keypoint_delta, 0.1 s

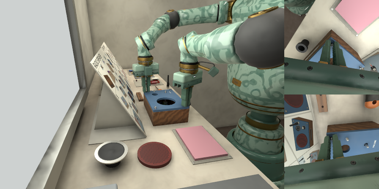R 13 262 724, 1 100 -1, 95 -1 30, 7. L 159 263 569, -1 100 0, -78 -1 -63, 8. Base. Camera 1145, -1 37 93, 100 3 0

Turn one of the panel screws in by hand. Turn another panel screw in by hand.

R500500500508501503493501499 L500500500501501513498501487 B500500500
